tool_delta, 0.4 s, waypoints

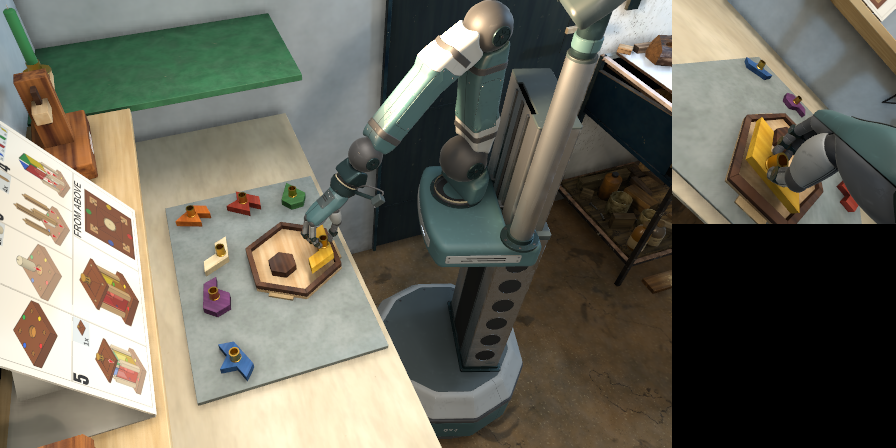R -38 958 873, 1 100 -1, -92 1 -40, 15, tips 15 31 124, 24 61 125, 7 62 125. Base. Camera 1058, -1 72 69, 100 1 0

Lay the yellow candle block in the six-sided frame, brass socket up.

R493500499500499501486t501511497i499495499m500494498 B500500500
